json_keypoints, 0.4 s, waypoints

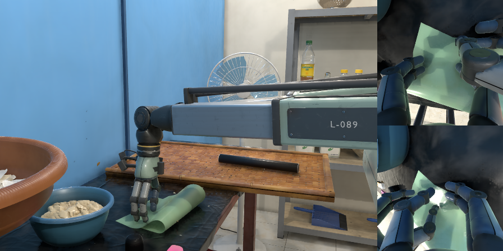R 731 -24 25, 0 53 -85, 31 -81 -50, 19, tips 0 -19 146, 12 18 146, -12 17 146. L 675 21 22, -1 10 -100, 7 -99 -10, 61, tips 0 40 145, 12 -39 147, -12 -38 147. Camera 256 807 415, 35 -92 -18, -93 -36 0
{"right": {"points": [731.3, -86.7, 126.7, 725.4, -7.7, 34.4, 737.4, -39.4, 14.9], "thumb": [0.0, -18.8, 145.5], "index": [11.5, 17.7, 146.2], "middle": [-11.5, 17.0, 146.3]}, "left": {"points": [675.5, 10.0, 141.7, 677.4, -18.7, 18.4, 672.1, 61.6, 26.1], "thumb": [0.0, 39.5, 145.2], "index": [11.5, -38.9, 146.7], "middle": [-11.5, -38.0, 146.7]}}

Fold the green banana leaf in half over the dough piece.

{"right": {"points": [730.6, -86.6, 120.7, 723.5, -2.7, 31.5, 739.1, -44.1, 6.0], "thumb": [0.0, -18.9, 145.9], "index": [11.5, 17.8, 146.2], "middle": [-11.5, 41.1, 150.3]}, "left": {"points": [680.3, 8.3, 140.8, 678.0, -21.0, 17.4, 684.5, 60.6, 25.3], "thumb": [0.0, 39.9, 145.3], "index": [11.5, -39.3, 146.0], "middle": [-11.5, -38.2, 146.6]}}
